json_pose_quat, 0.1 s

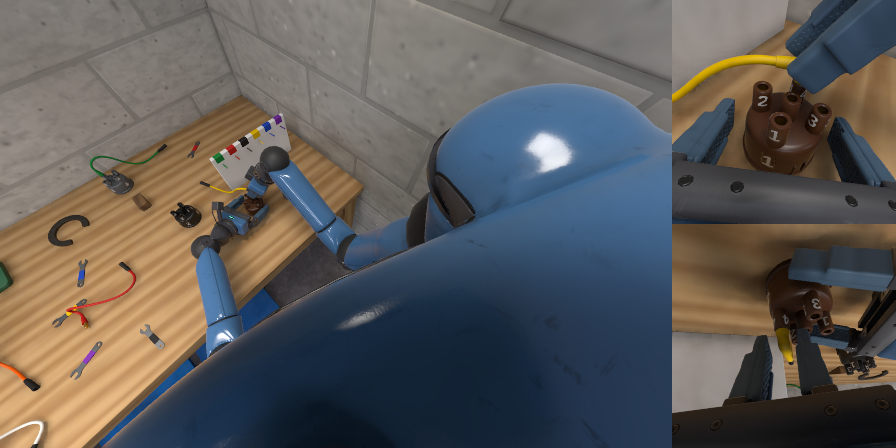R 598 -80 87, 45 33 -83, -58 81 1, 27. L 591 -53 31, 48 -81 -35, -86 -51 0, 94. Base. Camera 80 -37 721, 35 -27 -90, -60 -80 0
{"right": {"position": [0.598, -0.080, 0.087], "rotation": [0.279, -0.291, 0.911, 0.092], "gripper": 0.027}, "left": {"position": [0.591, -0.053, 0.031], "rotation": [0.285, 0.713, -0.406, 0.496], "gripper": 0.094}, "base": [0.000, 0.000, 0.000]}

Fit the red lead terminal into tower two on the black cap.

{"right": {"position": [0.594, -0.083, 0.109]}, "left": {"position": [0.580, -0.033, 0.041]}, "base": [0.000, 0.000, -0.001]}
